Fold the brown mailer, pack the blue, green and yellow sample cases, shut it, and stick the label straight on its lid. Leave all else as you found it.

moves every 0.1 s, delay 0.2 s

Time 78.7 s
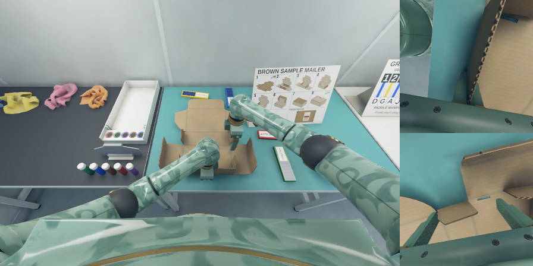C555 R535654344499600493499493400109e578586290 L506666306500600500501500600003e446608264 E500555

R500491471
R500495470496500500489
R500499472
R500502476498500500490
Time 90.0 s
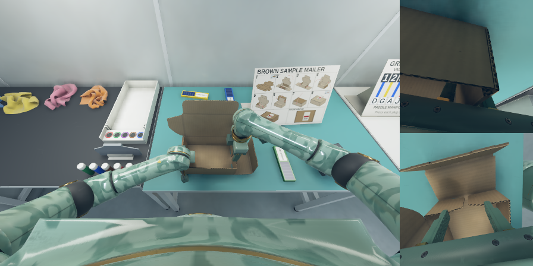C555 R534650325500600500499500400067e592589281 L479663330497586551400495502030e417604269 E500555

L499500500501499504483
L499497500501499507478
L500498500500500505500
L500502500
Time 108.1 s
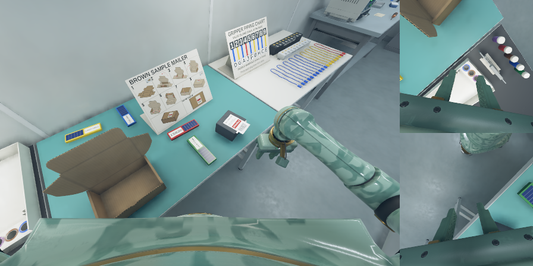C555 R559634312500600501400500500040e608591258 L361602253500600501473501404040e380571193 E500555

B527505433
B529505427
B530505423
B531505421
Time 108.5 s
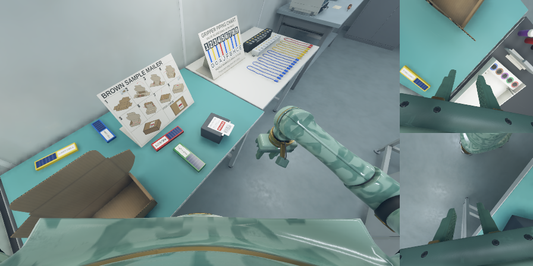C555 R559634312500600501400500500040e608591259 L361602253500600500473500404040e381571189 E500555

B531505423
B529505427
B526505433
B523505441
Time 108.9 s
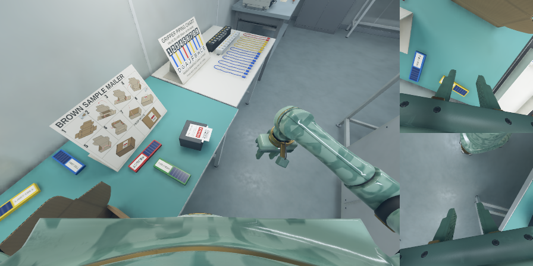C555 R559635311499600501400499500040e608591258 L361602253500600500473500404040e381571189 E500555

B520504451
B516503461
B510502474
B505501488
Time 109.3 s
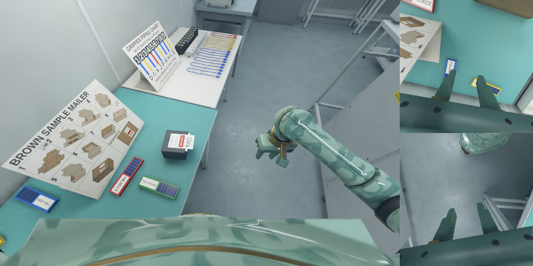C555 R559634311499600501400499500040e609591258 L361602253500600500473500404040e380571191 E500555

hold
hold
hold
hold
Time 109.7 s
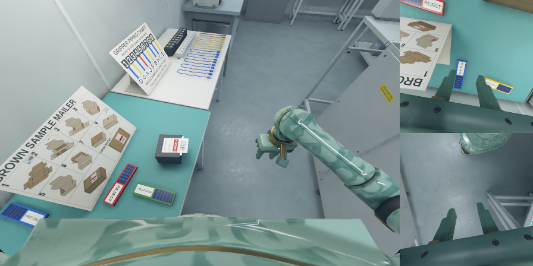C555 R559634312499600501400499500040e608591259 L361602253500600500473500404040e381571189 E500555

L479498508500500500522
L458498515500500500540e483501525
L451505518e483503529
L454513517e487505527
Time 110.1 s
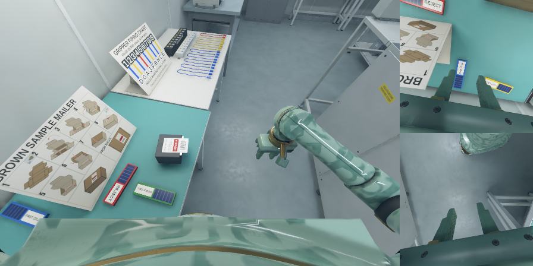C555 R559635312499600501400499500040e608591259 L355601255500600500473500404070e377570194 E500555

L460522515500499501500e492507524
L464530513e497515525
L467538511501499502500
L470545510
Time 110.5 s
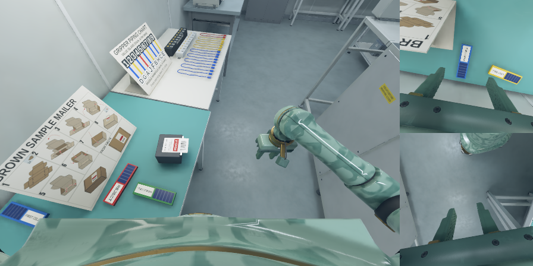C555 R559635312500600501400500500040e608591259 L335611262501600499474500404080e373573205 E500555

L473547509
L477547507
L482546506
L486545505
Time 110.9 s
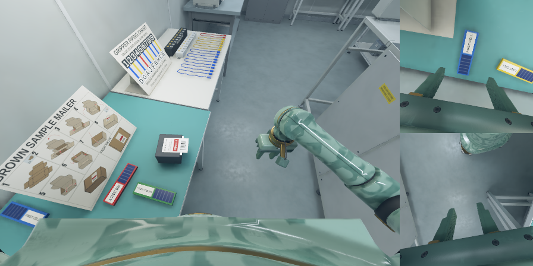C555 R559634311500600501400500500040e608591258 L325627266502600500474500403080e375583217 E500555

L490544503501499502500
L494540501
L498525500
hold
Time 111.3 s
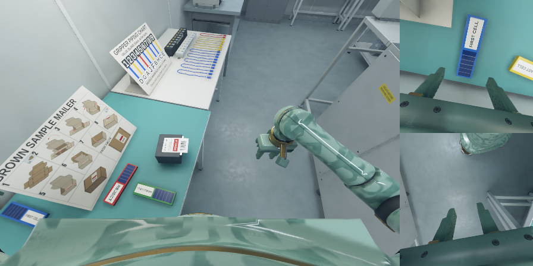C555 R559634311500600501400500500040e608591258 L320647267501600500474500403080e377587225 E500555

hold
hold
hold
hold
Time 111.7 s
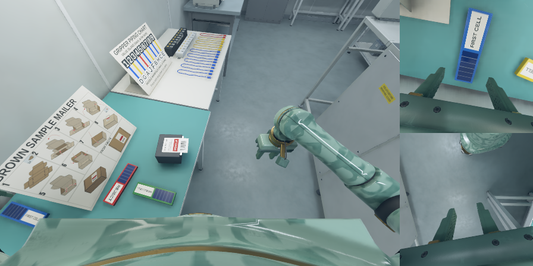C555 R559634312500600501400500500040e608591259 L320651268500600500474500403080e377588225 E500555

L503516498
L507532496
L506537496
L503531498500500500486
